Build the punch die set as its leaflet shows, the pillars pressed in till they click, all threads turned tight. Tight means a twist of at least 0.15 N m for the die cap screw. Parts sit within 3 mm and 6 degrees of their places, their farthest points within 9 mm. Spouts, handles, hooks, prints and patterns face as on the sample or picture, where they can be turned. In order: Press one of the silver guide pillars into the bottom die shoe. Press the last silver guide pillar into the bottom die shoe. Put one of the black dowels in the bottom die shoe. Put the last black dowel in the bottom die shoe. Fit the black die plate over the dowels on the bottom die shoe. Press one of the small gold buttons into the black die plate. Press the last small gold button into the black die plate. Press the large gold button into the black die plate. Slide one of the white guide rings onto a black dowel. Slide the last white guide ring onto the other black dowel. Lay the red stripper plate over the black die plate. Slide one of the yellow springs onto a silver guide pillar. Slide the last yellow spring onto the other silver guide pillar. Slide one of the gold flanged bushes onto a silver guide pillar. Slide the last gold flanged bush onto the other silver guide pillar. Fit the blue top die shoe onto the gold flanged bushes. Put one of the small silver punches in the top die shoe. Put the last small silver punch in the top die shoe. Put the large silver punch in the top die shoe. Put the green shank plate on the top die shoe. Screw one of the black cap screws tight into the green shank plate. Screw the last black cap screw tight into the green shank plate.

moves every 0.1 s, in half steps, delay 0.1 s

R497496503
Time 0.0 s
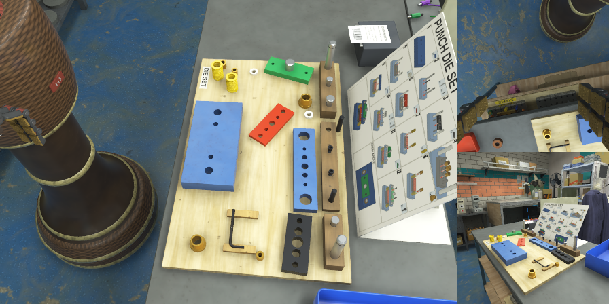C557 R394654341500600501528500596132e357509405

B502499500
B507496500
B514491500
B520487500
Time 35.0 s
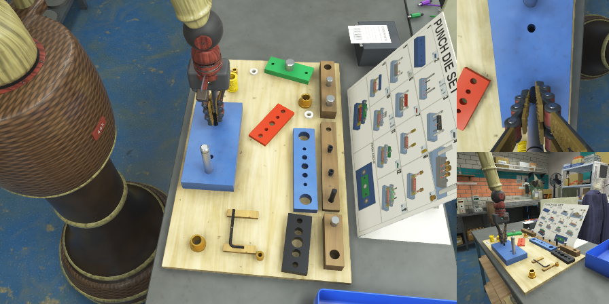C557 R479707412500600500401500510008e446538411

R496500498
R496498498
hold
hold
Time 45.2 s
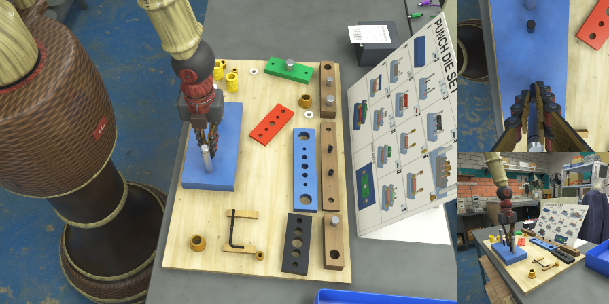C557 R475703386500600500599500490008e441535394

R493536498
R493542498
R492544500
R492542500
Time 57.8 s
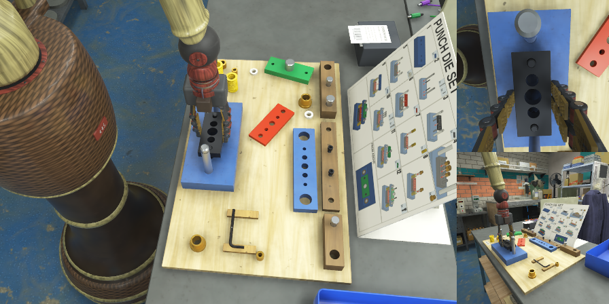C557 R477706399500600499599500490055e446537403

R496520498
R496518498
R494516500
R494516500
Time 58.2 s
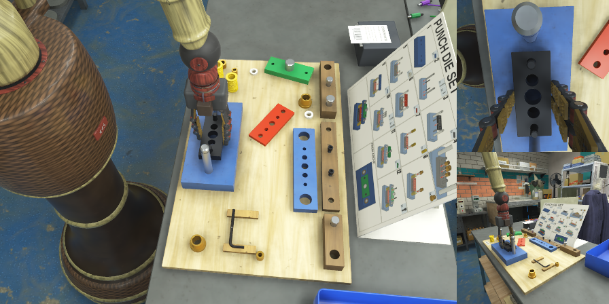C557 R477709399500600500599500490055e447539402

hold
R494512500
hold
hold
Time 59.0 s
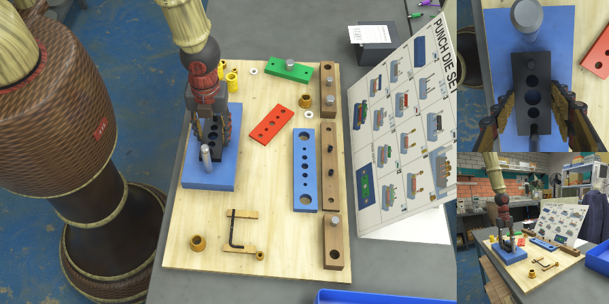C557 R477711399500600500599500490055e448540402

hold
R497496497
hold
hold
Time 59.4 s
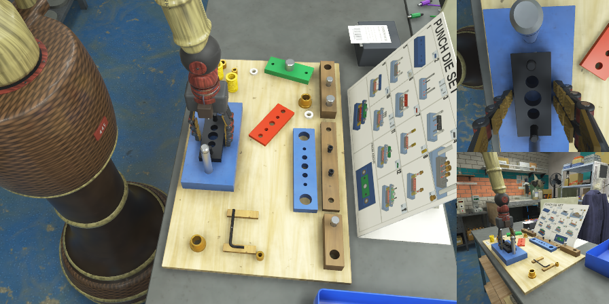C557 R477711399500600500599500490066e448540402

hold
hold
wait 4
R497480497
R499458496
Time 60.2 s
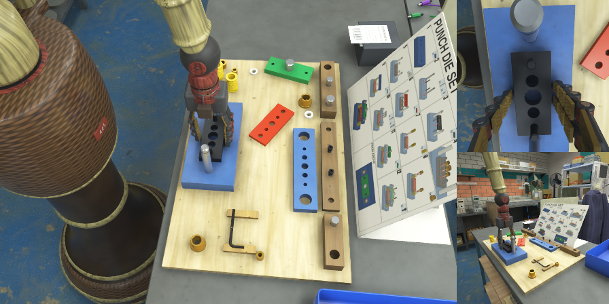C557 R477710399500600500599500490066e447539402

R502428485500498500500
R506410468500494500468
R517402444500490500500
R525410426500486500500
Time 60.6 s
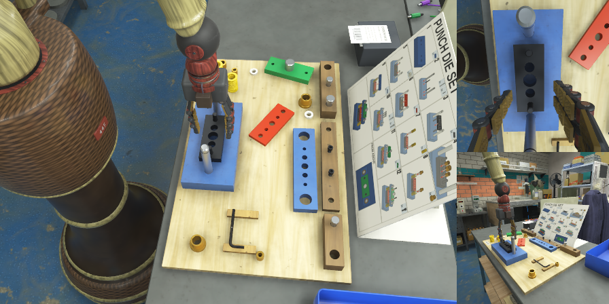C557 R479693393501600500600499494066e437527399

R531428409499482501500
R534450401499480501500
R539484394499480501500
R541514390499480501500
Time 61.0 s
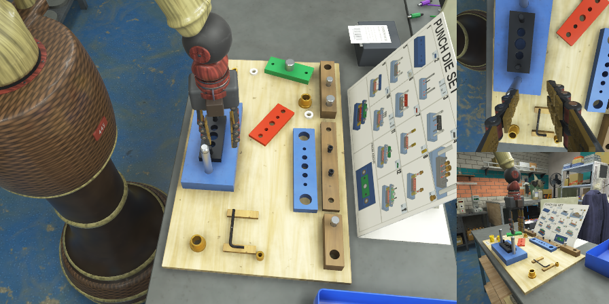C557 R487682373500600500600500508037e433524389

R535538390499478501500
R536544391499478499500
R535548393499478499500
R535548393497478500500
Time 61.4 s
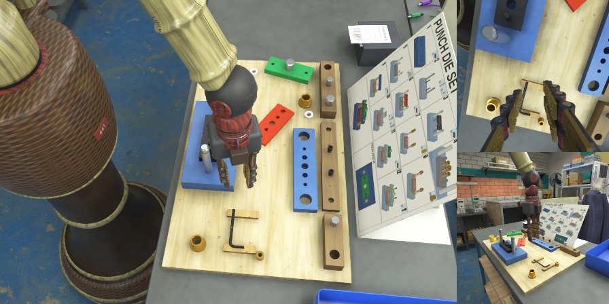C557 R495692350500600501597500523034e441535375

R536548394497478500500
R537548396497480497500
R531556409497482497500
R523560427497486497500
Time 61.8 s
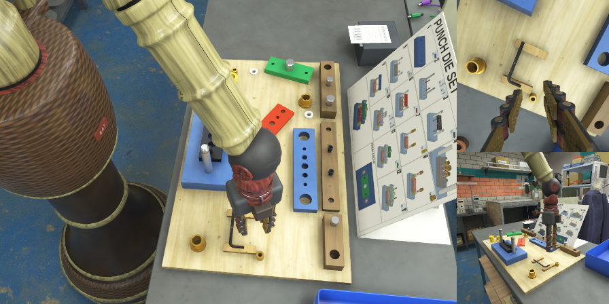C557 R503703328499600501593500537034e447550362

R513554458499492499500
R506540483
R500520500
R498504504
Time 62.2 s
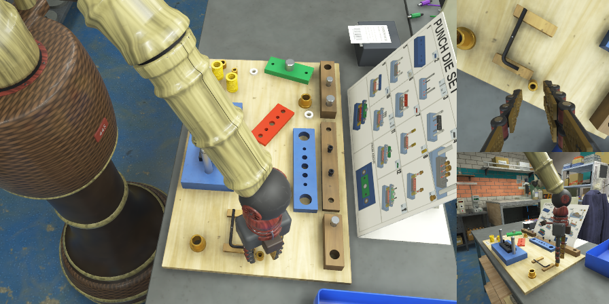C557 R505712322500600501591500541034e450559357

hold
hold
hold
hold
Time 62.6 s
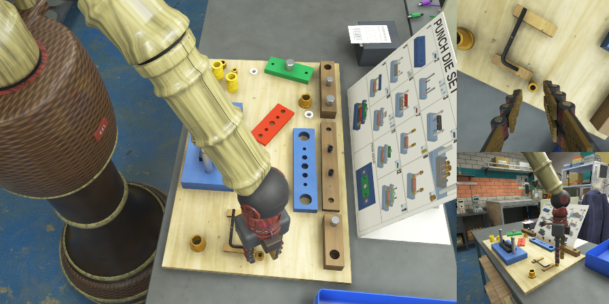C557 R505712323500600501591500541034e450559357

R500498503
hold
R498496504
hold
hold
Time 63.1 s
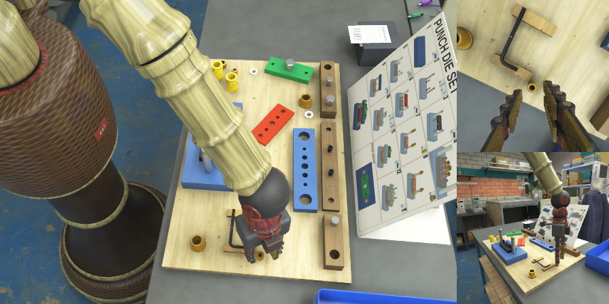C557 R505712323500600500591500541034e450559357

hold
R497512503
R497526503500500500473
R497526503
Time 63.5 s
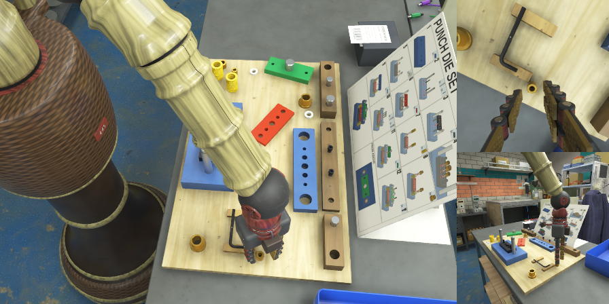C557 R505715323500600501591500541034e451561357

R499512501
R499502501
hold
R497496503
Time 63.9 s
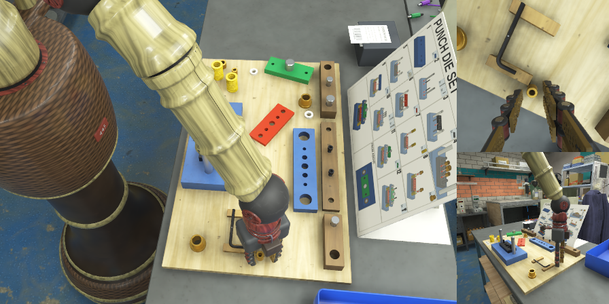C557 R505718323500600501591500541027e451563356

hold
hold
hold
R499480501
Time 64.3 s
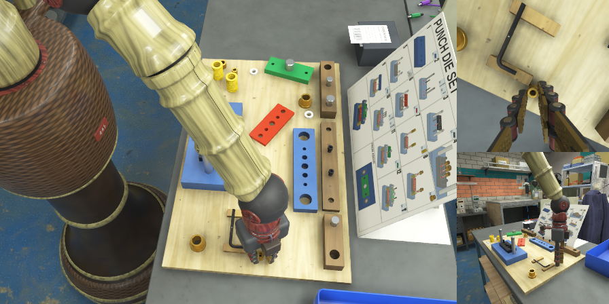C557 R505717323500600501591500541017e451563356

R497460503
R495432510
R489416521
R478418553499502501500
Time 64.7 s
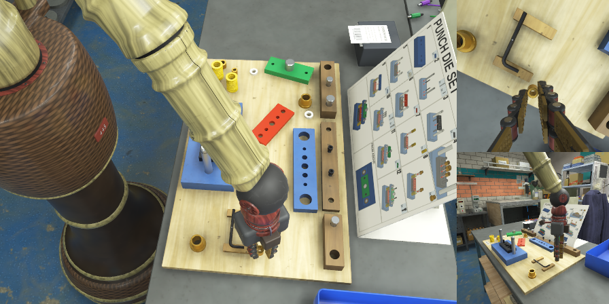C557 R504706325501600500591499541016e447553359

R463434585499506501500
R457446604500508500500
R458452608501508501500
R455456608501508501500
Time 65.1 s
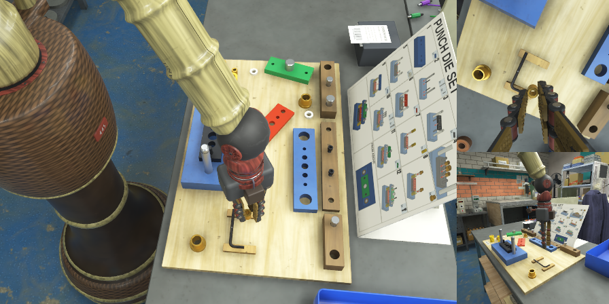C557 R496693344501600499593500536016e441537372

R454458607501508501500
R454456607503508500500
R454456607504508502500
R454466610503508500500
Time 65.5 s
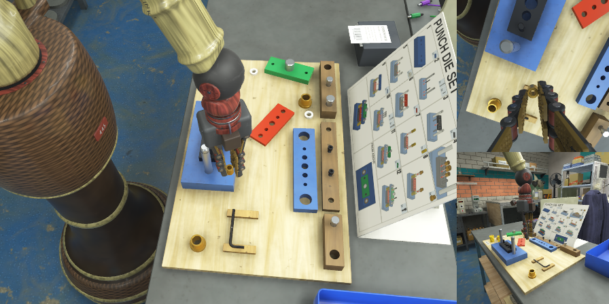C557 R487685367501600499595500531016e434525386

R455482608501508501500
R456518600501508501500
R463552585504506502500
R476574557503504500500
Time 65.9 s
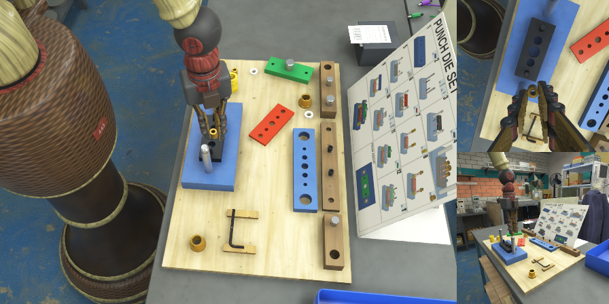C557 R478687388500600499597500526016e433524397

R487574528
R492558510
R494538503
R496516501
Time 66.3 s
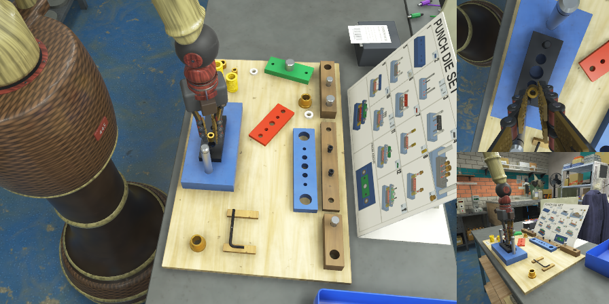C557 R477701392500600500597500525016e440532398

Re522504494
hold
hold
R497504497
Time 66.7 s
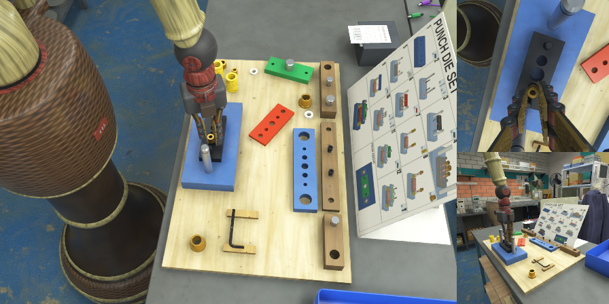C557 R477701392500600500597500525016e442533398

R497510497
R497510497
R499508499
R496508498
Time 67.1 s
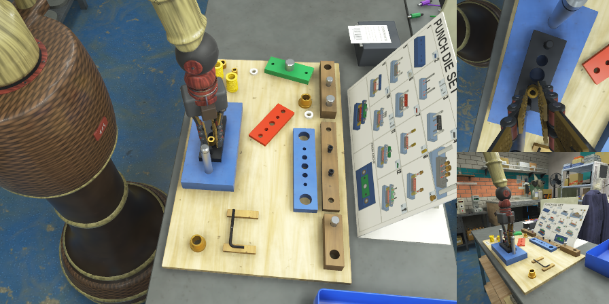C557 R477704392500600500597500525016e443535397

R496508498
R496508498
R494510500
R494510500
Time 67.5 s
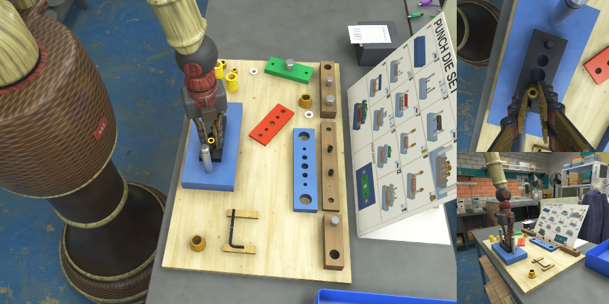C557 R477705392501600500597500525016e444535397

hold
R494510500
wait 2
R497504500
R499500499501500501510
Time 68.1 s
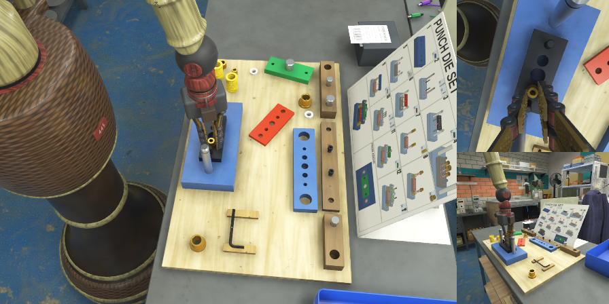C557 R477705392500600500597500525016e444536397

R499500499501500501508
hold
hold
hold
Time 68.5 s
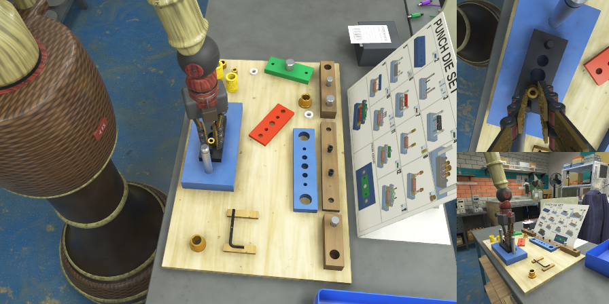C557 R477705392499600500597501525021e444536397

hold
R497494500
R496482504
R495472507
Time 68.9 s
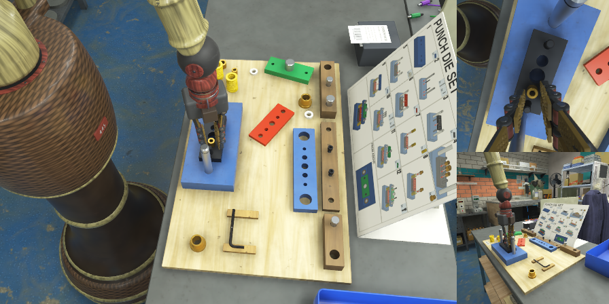C557 R477704392500600500597500525024e443535397

R496478504
R496490501
hold
R499498499500500500488
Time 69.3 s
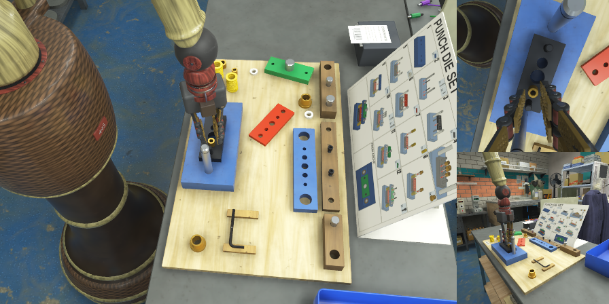C557 R476702393500600500597500525024e442533398

hold
hold
hold
hold
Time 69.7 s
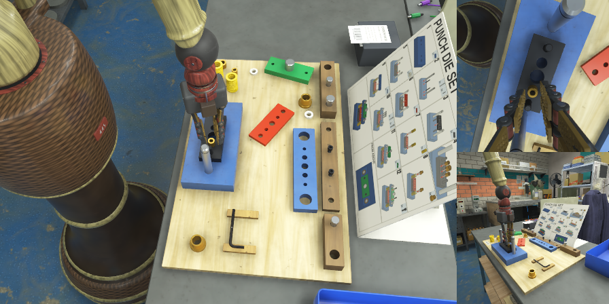C557 R477702393500600500597500525023e442533398

hold
hold
hold
hold
R497504497
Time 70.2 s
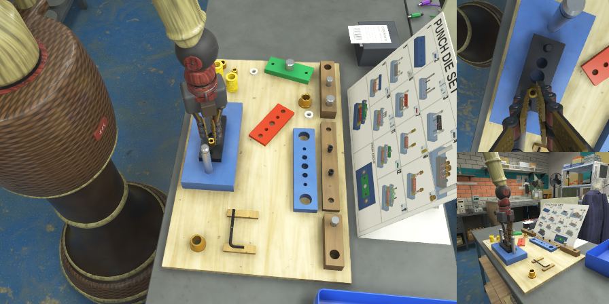C557 R477702393500600500597500525012e442533398

R496510498
R496516498
R497518500
R494524500
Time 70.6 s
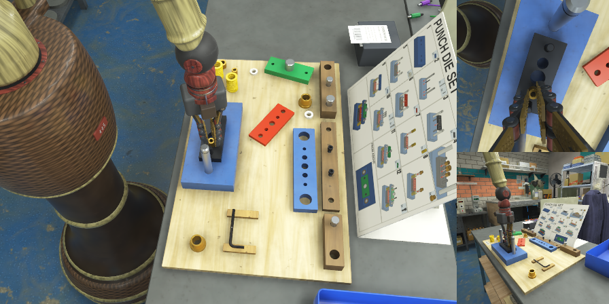C557 R476704393500600500597500525012e443535398

R494532500
R494540500
R492546500
R490550501
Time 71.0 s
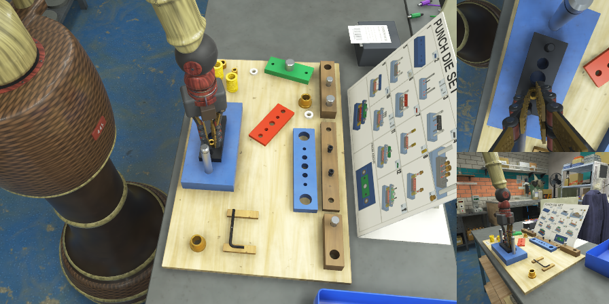C557 R476706393500600500597500525012e445537398

R487552501500500500497
R487544501500500500508
hold
R487542501500500503490
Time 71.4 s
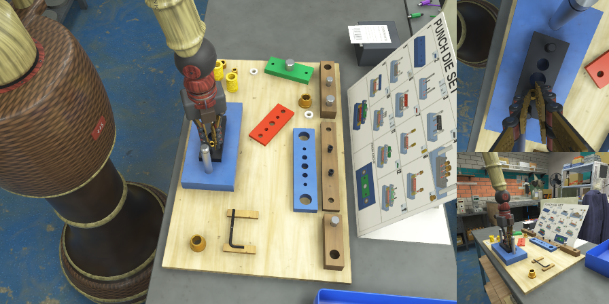C557 R476707393501600500597499525012e446538398

hold
R487542501500500503510
hold
hold
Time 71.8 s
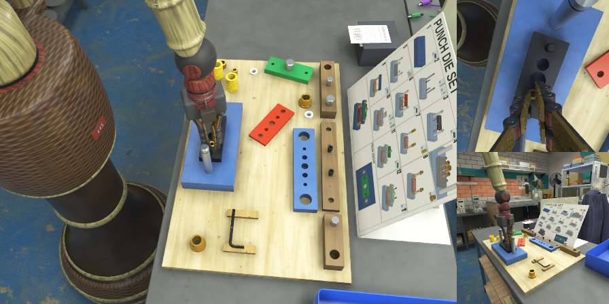C557 R476707393501600499597499525009e446538398

hold
hold
R486542499500500503494
R484540501500500503490
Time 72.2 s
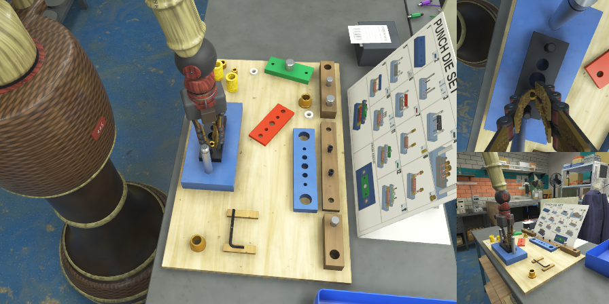C557 R477707393502600500597499525021e446538398

R486540499500500503490
hold
R489528499
R494510500500500503495
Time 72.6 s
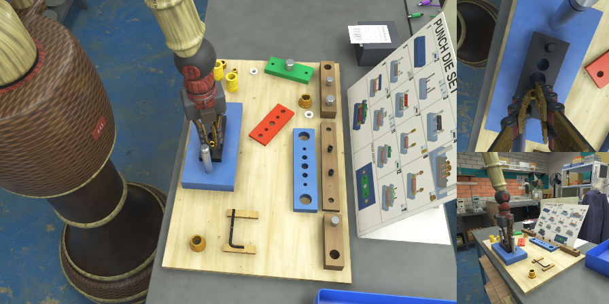C557 R476707393501600500597499525011e446538398

R499484501
R498454504
R499424523500508500500
R498430534500512500500
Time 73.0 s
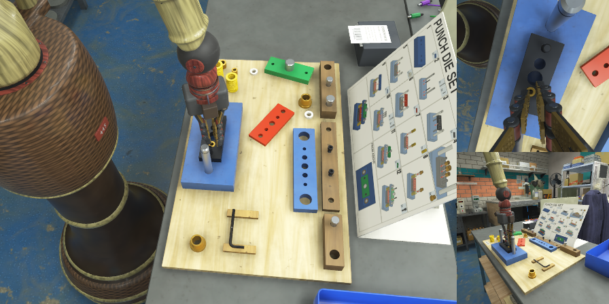C557 R477699395500600500597500523011e440531400

R499464523500508500500
hold
hold
R500498497
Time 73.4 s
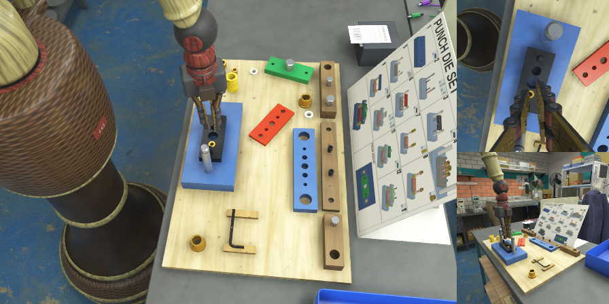C557 R478695398500600500598500519011e438528402

hold
hold
hold
hold
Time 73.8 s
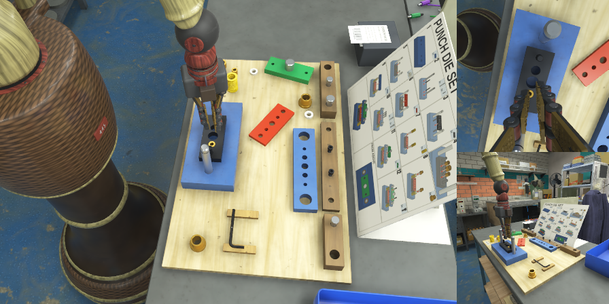C557 R477695398500600500598500519011e438528402

hold
R501484513500504500523
R503466530500512500500
R507444553500520500500
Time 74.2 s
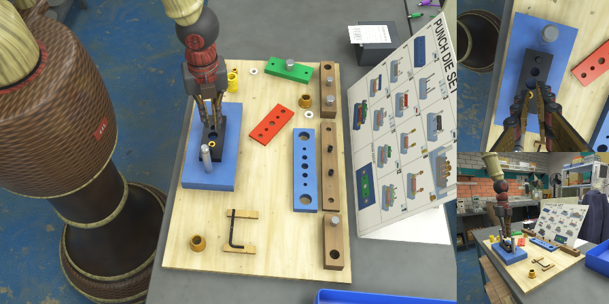C557 R478692401500600500599500515011e436526405

R511432574501526499500
R517444598501532499500
R519470613501538501500
R523504617501542501500
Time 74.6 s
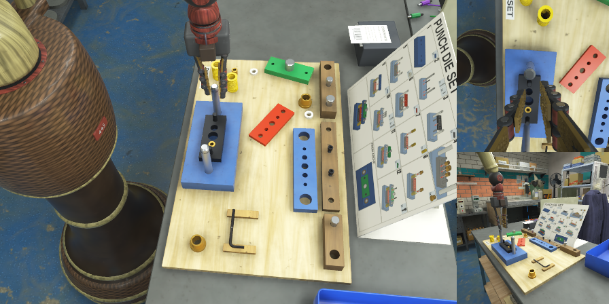C557 R482681421500600499600500492032e431520416

R524528616503542500500
R520544614503542500500
R517550614503542500500
R517554614501542499500
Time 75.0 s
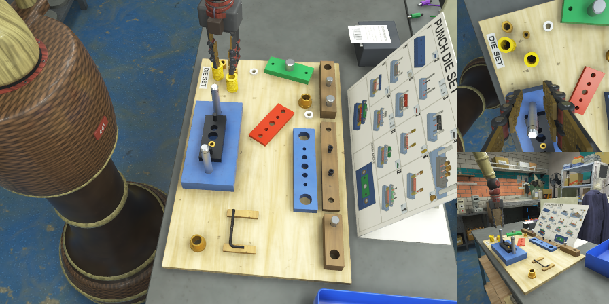C557 R487690445499600499593500462034e438528431

R518556608503538497500
R514570587504530499500
R510580559504520499500
R503572527501510499500
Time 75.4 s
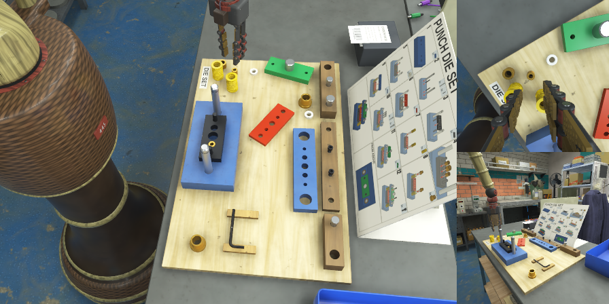C557 R491705464499600499582500443034e445542444

R500550506
R497524497
hold
hold
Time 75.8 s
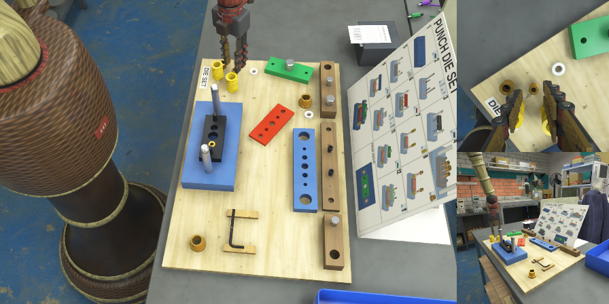C557 R491712465500600499581500442034e448547446

R497498500
hold
hold
R497498497
